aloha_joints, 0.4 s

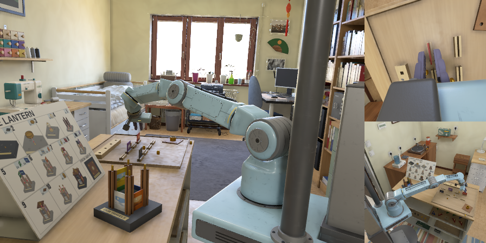R joints 18 74 18 32 -67 69 47, 809 -264 85, 25 -47 -84, -89 -46 0, 16. Torso joints 563. Base. Camera -179 821 413, 54 -82 -19, -83 -56 4
[0.319, 1.288, 0.316, 0.561, -1.175, 1.210, 0.819, 0.22, 0.563, 0.000, 0.000, 0.000]

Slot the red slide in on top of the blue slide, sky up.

[0.318, 1.290, 0.314, 0.565, -1.178, 1.191, 0.835, 0.22, 0.563, 0.000, 0.000, 0.000]
